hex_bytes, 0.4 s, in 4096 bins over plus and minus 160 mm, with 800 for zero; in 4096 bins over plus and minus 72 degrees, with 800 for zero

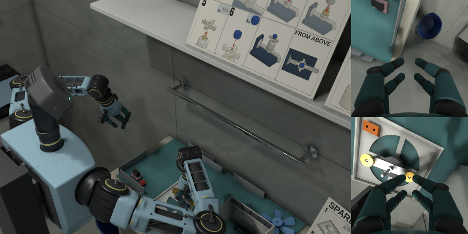R 1 1193 1076, 0 100 0, 93 0 -37, 12, tips 19 -15 132, 19 13 131, -19 13 131, -19 -13 131. L -272 1085 1421, 24 94 23, -90 13 43, 20, tips 18 18 131, 19 -18 131, -19 -17 131, -19 18 131. Camera 1264, -3 60 80, 100 5 0

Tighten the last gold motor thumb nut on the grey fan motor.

83489B7F7800803382E6C7FF80E7F08008008008008008008008008008028017FD800800800D20800800800800800800800800800800800800
